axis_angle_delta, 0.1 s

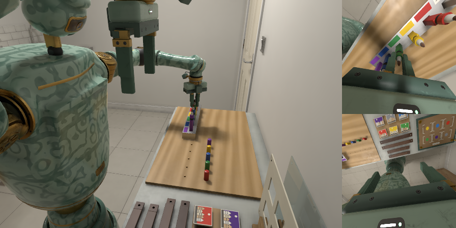R 377 -164 478, 0 0 -100, 0 -100 0, 110. L 417 525 132, 0 0 -100, 84 55 0, 18. Base. Camera 512 -542 590, -18 88 -43, 98 20 -1

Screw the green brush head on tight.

right position: 0.0 0.0 0.0
left position: -0.1 0.0 -0.1; rotation: 0.00 0.00 -1.00 27.5; gripper: 1.3
base: 0.0 0.0 0.0
